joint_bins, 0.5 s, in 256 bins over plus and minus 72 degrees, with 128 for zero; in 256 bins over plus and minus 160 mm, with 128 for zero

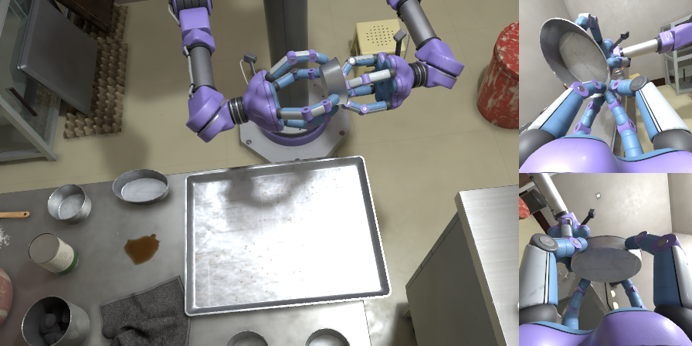R joints 22 5 73 137 -108 18, 620 -43 290, 4 99 13, 92 -8 38, 98, tips 0 -58 178, 60 0 178, 0 60 178, -59 1 178. L joints 16 0 72 131 -104 54, 593 -4 225, 7 -99 15, -92 -1 39, 10, tips 0 17 177, 10 -1 179, -2 -13 176, -4 1 176. Camera 1230 -235 1094, -48 1 -88, 20 97 -10

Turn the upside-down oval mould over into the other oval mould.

128 130 127 130 127 128 142 128 113 131 147 126 131 126 148 131 109 130 131 128 128 128 128 128 128 0 128 129 128 128 128 128 128 128 128 129 129 128
